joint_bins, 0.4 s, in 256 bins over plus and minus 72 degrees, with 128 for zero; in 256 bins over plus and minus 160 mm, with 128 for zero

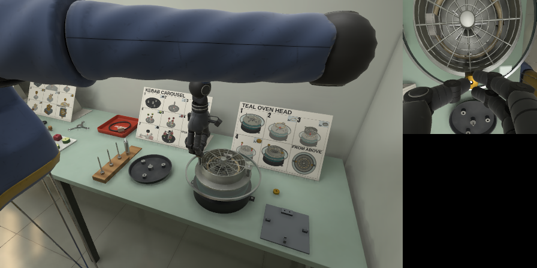R joints 88 70 -105 126 -77 -10 -28, 536 -418 190, 0 0 -100, -99 11 0, 1, tips 0 -10 172, 15 14 177, -15 13 177. Torso joints 918. Base. Camera -155 -699 725, 79 31 -53, 37 -93 0

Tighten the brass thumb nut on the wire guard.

129 128 128 128 128 128 196 0 128 128 128 128 128 128 128 128 128 127 128 128 128
